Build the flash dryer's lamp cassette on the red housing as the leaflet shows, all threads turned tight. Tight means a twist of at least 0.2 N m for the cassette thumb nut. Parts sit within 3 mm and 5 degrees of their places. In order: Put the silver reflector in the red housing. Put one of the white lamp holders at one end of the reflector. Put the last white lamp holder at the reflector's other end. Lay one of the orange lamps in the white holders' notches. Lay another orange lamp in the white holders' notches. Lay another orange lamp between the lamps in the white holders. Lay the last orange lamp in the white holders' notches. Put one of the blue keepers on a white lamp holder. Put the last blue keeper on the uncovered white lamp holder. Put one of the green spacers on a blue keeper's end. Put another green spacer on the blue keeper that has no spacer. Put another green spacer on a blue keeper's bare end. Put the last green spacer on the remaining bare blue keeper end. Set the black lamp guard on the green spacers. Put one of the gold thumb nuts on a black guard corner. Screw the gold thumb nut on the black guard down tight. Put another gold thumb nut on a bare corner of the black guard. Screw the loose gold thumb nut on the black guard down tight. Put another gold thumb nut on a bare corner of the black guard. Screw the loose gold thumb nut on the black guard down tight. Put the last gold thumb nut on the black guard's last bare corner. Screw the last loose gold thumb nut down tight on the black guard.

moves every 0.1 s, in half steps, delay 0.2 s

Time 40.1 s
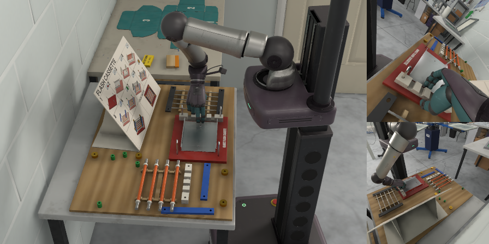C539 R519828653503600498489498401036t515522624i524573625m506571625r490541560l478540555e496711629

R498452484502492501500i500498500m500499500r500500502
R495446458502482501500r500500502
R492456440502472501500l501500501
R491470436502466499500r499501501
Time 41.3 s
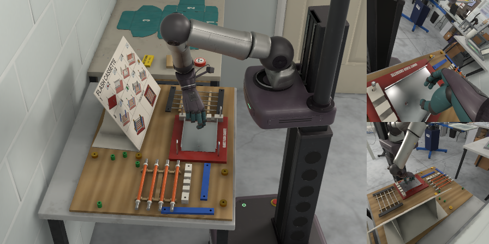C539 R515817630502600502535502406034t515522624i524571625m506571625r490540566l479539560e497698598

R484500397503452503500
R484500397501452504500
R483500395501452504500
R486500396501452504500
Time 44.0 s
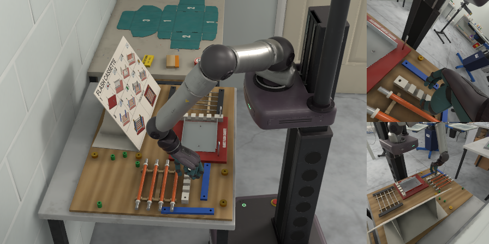C539 R503821563490599501599510490034t515522624i524571625m506571625r490540566l479539560e526694545

R502516501501500502500
R504532501
R504544501
R504548501
R502542501
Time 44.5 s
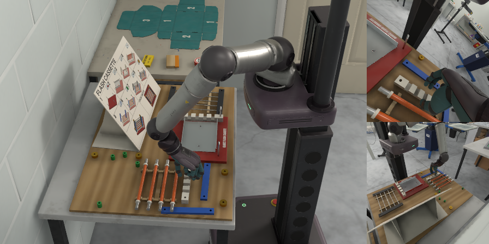C539 R503823564489599501599511490034t515522624i524571625m506571625r490540566l479539560e526695545

R503536503
R501522502
R501512502
hold
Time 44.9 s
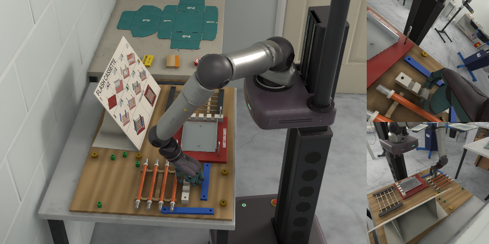C539 R504831564489599501599511490034t515522624i524571625m506571625r490540566l479539560e523701544

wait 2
Rt500505500i500496500m500496500
hold
Rt500505500i500496500m500496500
Rt501500500i500495500m500496500
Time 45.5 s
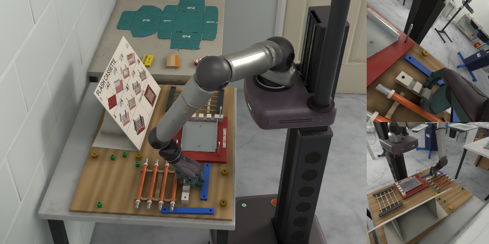C539 R504832564490599501599510490032t515523624i524570625m506570625r490540566l479539560e523703544

Rt500499500m500496500
Ri500494500m500496500
Ri499493500m500496501
Ri499493499m500495500
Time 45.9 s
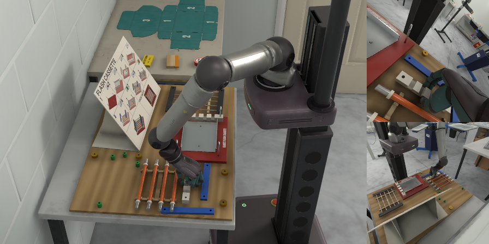C539 R504832563490600501599510490027t515526625i524569626m506565625r490540566l479539560e523703544

Ri499491499m501500500
Ri500491499m500501499
hold
Ri500492499
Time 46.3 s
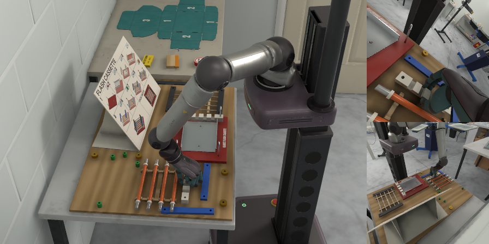C539 R504832563490600501599510490024t515524625i524564626m506562626r490540566l479539560e523703544

Rt501508498i499495498m500497499
R499502504t501517496i498492497m500493498r500500497l500500498
Rt502524493i497489495m500490496
Rt502524493i497487495m499490496r500500497l501500497
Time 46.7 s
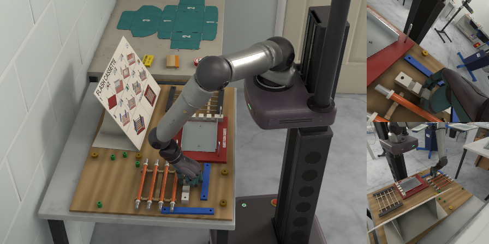C539 R504832563490599501599510490021t515525624i524561626m506562625r490540566l479539560e523703544

Rm499490496r500500497
Rl501500498
R502490501t503524492i499488496r500500497l500500498
R502472501l500500498
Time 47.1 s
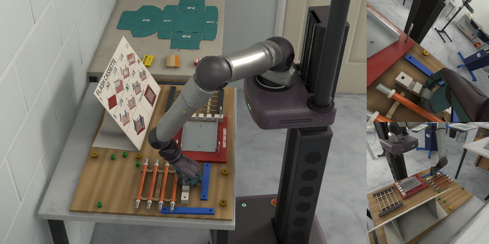C539 R504832564489599501599511490019t514526624i523560625m506560624r490540562l479540556e523703545

R504454505500506500500r500501497l500500498
R503440512500516500500
R508438521500528500500t503523493m500489495r500501498l500501498
R509442531500534500500
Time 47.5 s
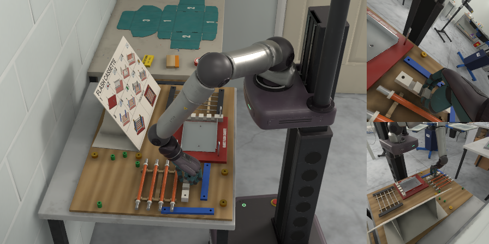C539 R504828564489599501599511488019t514527624i524561626m506561625r490540559l479540554e524700545

R510452537500540500500
R510462537499542498500r500501499l500501499
R512468536499546498500
R512472536499546498500
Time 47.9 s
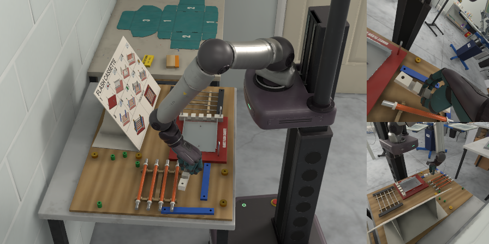C539 R505819569490599503594511469019t515527624i524561626m507561625r490541557l478541552e524691549

R513472538499548498500r500501499
R511472540499548498500
R512472544500548500500
R513472546498546501500
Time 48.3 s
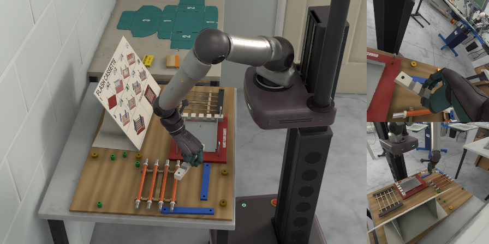C539 R507814575492600506583510445019t515527624i524561626m507561625r490542556l478542552e522686554

R515472548498548501500e489478534
R516472550498548499500e489480534
R515474548499548498500e489480536
R513476546499546498500
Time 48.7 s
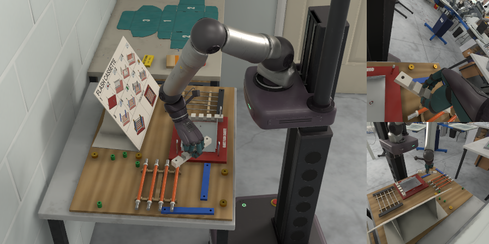C539 R509810582494600507564509424019t515527624i524561626m507561625r490542556l478542551e520682561

R512480542500546500500
R511482540498546501500
R511486539498548501500
R512490534498548501500
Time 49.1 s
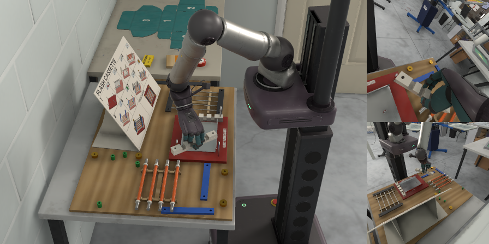C539 R511806589497600508541508409019t515527624i524561626m507561625r490542556l478542551e518678567

R512496534500548500500
R513502538500546500500
R510510537500544500500
R508520529498542501500
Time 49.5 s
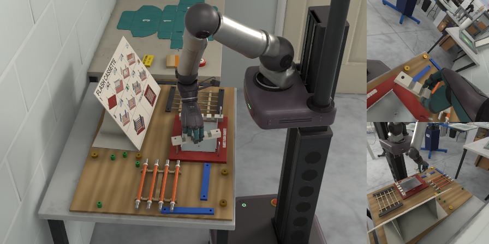C539 R513805595499600508515508401019t515527624i524561626m507561625r490542556l478542551e516676573

R507522517498532501500
R505516509500520500500
hold
hold
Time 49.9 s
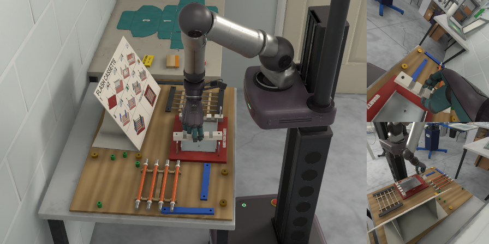C539 R514808599500600507492507401019t515527624i524561626m507561625r490542556l478542551e511679579

R502498501
hold
R502498501498500501500
R502498499
R502498499499502502500
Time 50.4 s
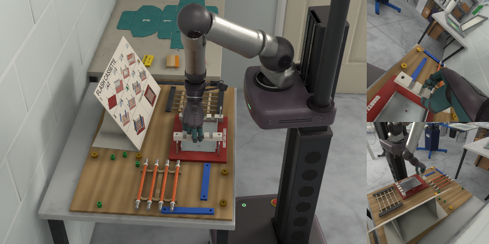C539 R514809600501600507490507401019t515527624i524561626m507561625r490542556l478542551e510680580

R503498497499504504500
R503498497497504505500t504523493m499488494r499501500l500500499
hold
R502502499499502502500
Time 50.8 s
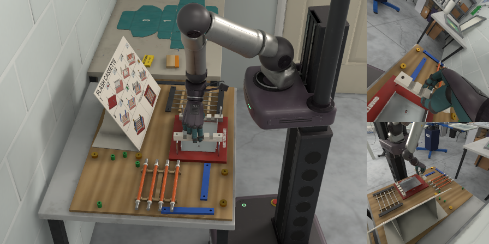C539 R514809599499600507489506401019t515527624i524561626m507561625r490542556l478542551e510680580

R502506501e494512493
R502510501e492516494
R501512502
R501512502
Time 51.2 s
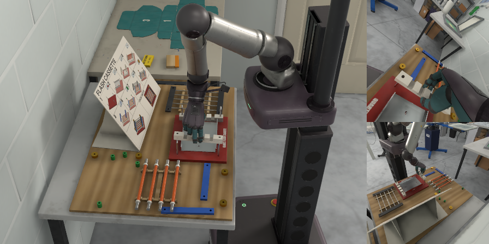C539 R514809599498600506487505401019t516527624i524561626m506560625r489543556l478542551e510680581

R501512502
R502498501
hold
hold
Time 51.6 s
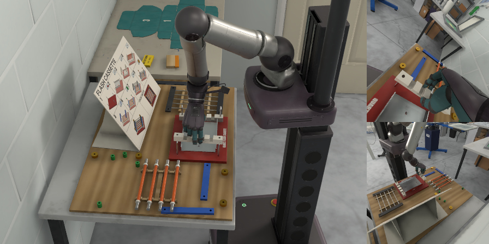C539 R514811599498600506487505401019t516527624i524560625m506560624r489543556l478542551e509682580

hold
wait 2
R501496502t501524492m499490495
R501492502
R501488502
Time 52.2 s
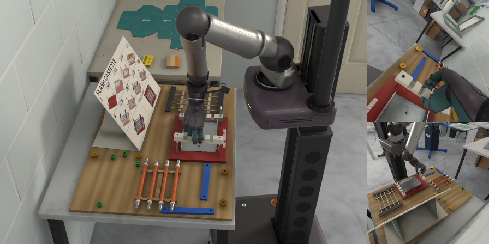C539 R514810599498600506487506401019t516527624i524560626m506560624r489543556l478542551e509682580

R502488501
hold
hold
hold
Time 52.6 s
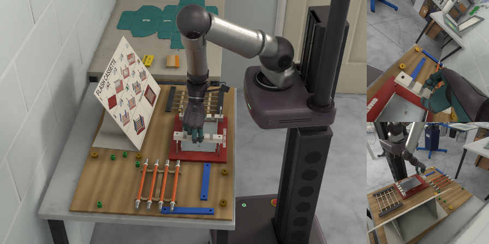C539 R514809599498600506487505401019t515527624i524560626m506561624r489543556l478542551e510681580

hold
R501498502501498498500
R499498502501496496500
R499502502
R501508502
R502512501
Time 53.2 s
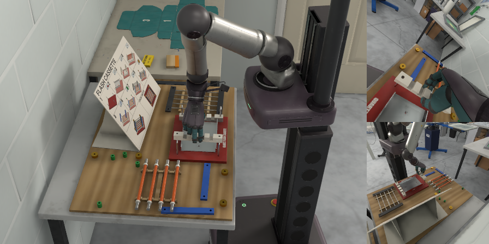C539 R514809599499600506488506401019t515527624i524560626m506561624r489543556l478542551e510680580

R502512501
R502512501
R502512501
R502514501
